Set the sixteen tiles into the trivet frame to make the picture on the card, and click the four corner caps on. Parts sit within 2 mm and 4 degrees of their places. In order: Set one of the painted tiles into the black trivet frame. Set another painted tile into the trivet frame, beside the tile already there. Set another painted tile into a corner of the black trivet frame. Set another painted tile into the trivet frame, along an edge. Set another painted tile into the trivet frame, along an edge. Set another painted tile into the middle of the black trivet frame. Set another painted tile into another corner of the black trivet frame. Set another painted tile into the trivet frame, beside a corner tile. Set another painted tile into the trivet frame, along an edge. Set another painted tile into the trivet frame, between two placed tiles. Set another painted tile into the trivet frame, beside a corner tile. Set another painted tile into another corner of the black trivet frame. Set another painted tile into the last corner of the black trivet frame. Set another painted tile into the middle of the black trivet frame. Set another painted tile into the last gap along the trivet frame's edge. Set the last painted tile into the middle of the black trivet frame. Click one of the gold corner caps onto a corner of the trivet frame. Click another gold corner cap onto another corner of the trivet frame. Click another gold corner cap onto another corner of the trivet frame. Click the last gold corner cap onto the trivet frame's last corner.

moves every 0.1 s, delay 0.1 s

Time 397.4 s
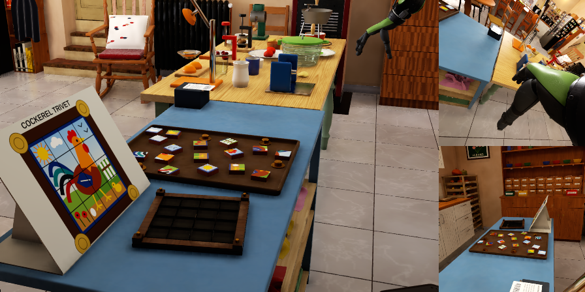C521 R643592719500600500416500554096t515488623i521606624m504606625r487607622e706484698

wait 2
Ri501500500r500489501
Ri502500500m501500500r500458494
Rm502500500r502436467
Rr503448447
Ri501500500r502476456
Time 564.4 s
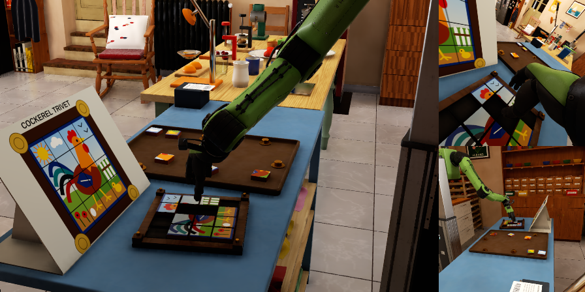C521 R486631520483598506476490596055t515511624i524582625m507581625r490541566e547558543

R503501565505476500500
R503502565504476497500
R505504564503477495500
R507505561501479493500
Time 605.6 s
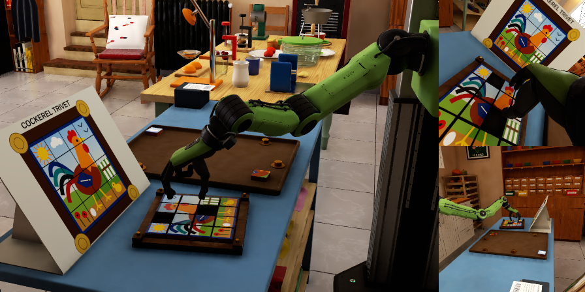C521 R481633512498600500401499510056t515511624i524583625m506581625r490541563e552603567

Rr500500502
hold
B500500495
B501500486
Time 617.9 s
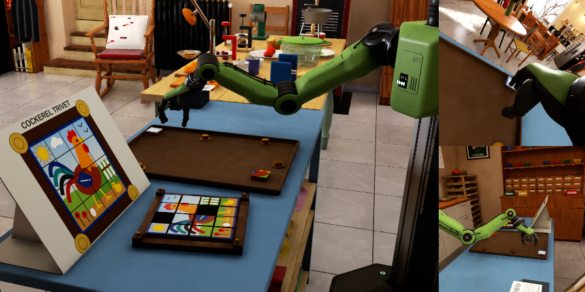C521 R463633641495600503408494540056t515513624i523583626m506583625r490540566e554614646

R500500497500499500500 B500500555
B500500564
B500500571
B500500575
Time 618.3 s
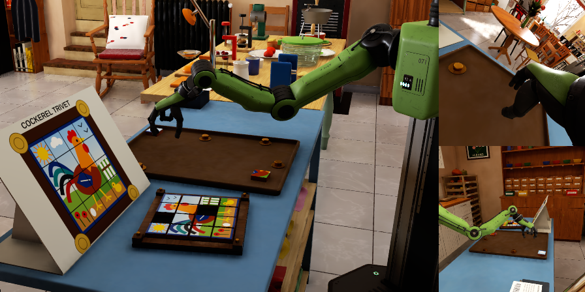C521 R459633610495600502403494525055t515512624i523582626m506582625r490540566e549614630

B500500576
R501500499 B500500574
B500500569
R500500500 B500500562
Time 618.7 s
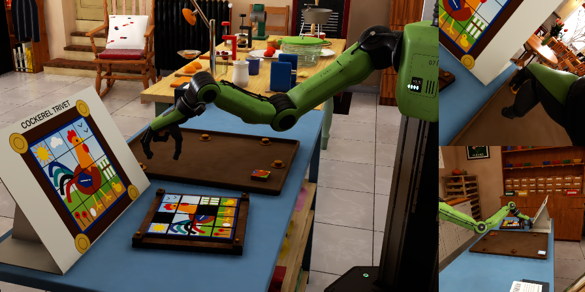C521 R462633566495600501400495503055t515512624i523582626m506582625r490540566e545614605

B500500551
R500499501 B500500539
R500499501 B500500526
B500500512
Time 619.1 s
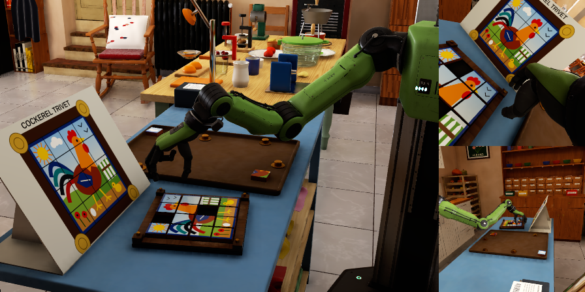C521 R470633536494600500401494487055t515512624i523582626m506582625r490540566e546614587

R499500502500501500500
hold
R500500500500500500500
hold
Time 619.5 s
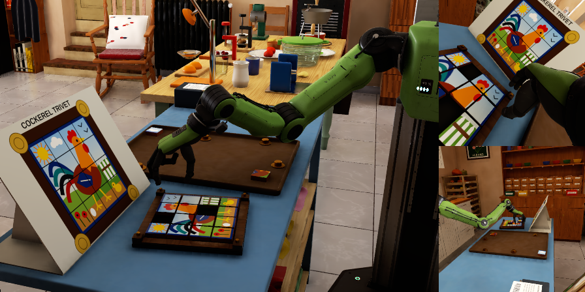C521 R471633533494600500401495486055t515512624i523582626m506582625r490540566e546614585

hold
hold
R495499514500507498500
R489498530500515496500
R483497546499522495500
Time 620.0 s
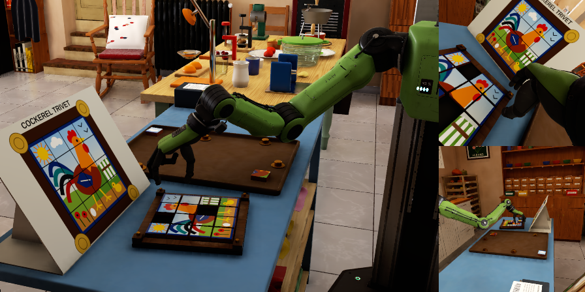C521 R471633534496600501401496489055t515512624i523582626m506582625r490540566e546614586

R482497555499527495500
R482497560499530496500
R484498561500530497500
R486499561500530498500
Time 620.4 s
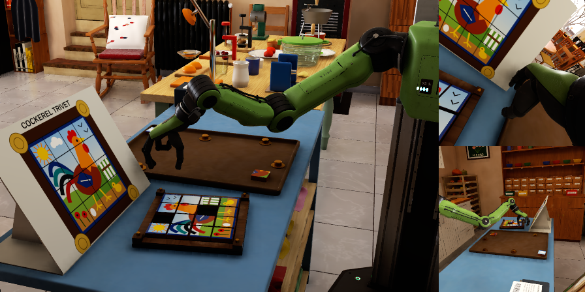C521 R464632556502600499404502527055t515512624i523582626m506582625r490540566e540609594

R487500562500530499500
R487500562500530501500
R487500562500530503500
R488501561500529505500
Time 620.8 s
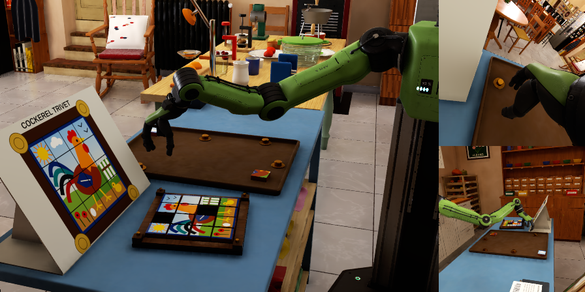C521 R458632581503600497424504565055t515512624i523582626m506582625r490540566e536604604

R489501561500529506500
R490502561500528508500
R490502560500527509500
R491503560500526511500
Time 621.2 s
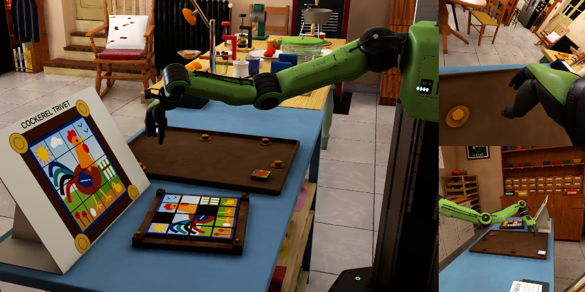C521 R452632607493600497459500591055t515512624i523582626m506582625r490540566e534599614

R492504560501526512500
R494505560501526513500
R496505558501524514500
R498504550502520513500
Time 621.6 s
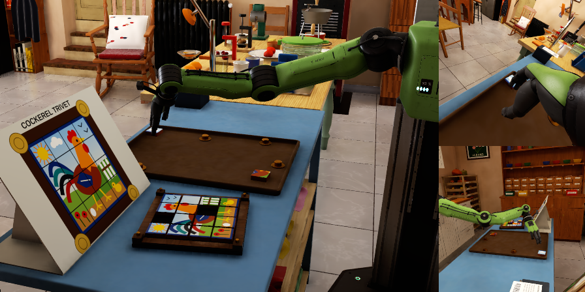C521 R448634633476597503497496600055t515512624i523582626m506582625r490540566e533595621

R500503539502516510500
R501502521501509506500
hold
R501500500
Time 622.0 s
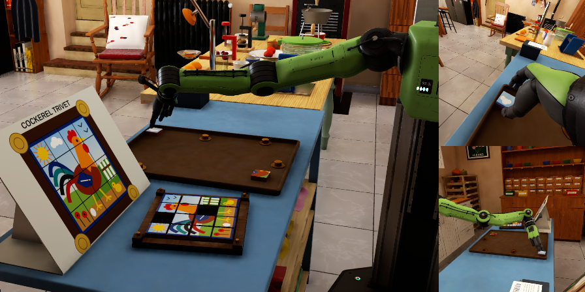C521 R447635650464593512520495598055t515512624i523582626m506582625r490540566e533593626

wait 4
R500500499
hold
hold
R501499499
hold
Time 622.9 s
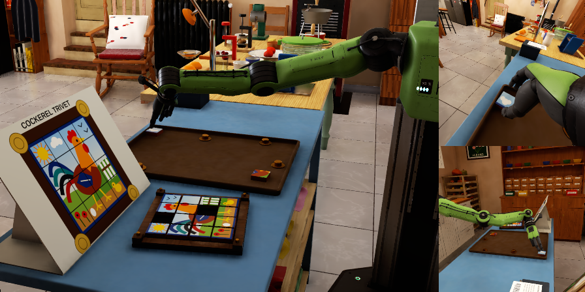C521 R447636650464592512520495598055t515512624i523582626m506582625r490540566e534593626

R501503500
R500510501
R500515501
R500516501
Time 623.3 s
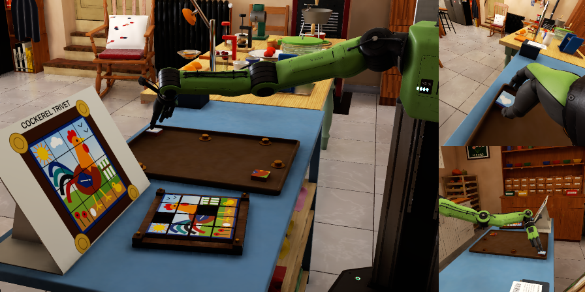C521 R447637650464592512520495598055t515512624i523582626m506582625r490540566e534594626

R500513500499500501500
R500510500
R500506500
R501503500
